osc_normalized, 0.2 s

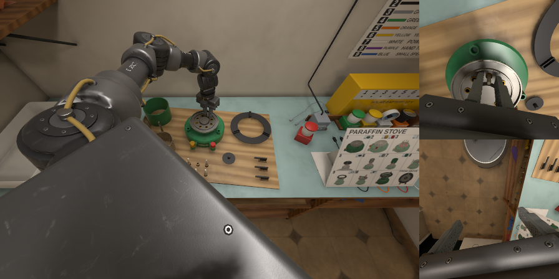R 375 -274 444, 0 0 -100, 48 88 0, 110. L 545 481 126, 0 0 -100, 18 -98 0, 22. Base. Head 43 56. Camera 102 49 781, 41 39 -83, 69 -73 0

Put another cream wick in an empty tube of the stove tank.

[0.000, 0.000, 0.000, 0.000, 0.000, 0.000, -1.00, -0.003, -0.003, 0.109, 0.000, 0.000, 0.000, 0.60, 0.000, 0.000, 0.000, 0.000, 0.000]
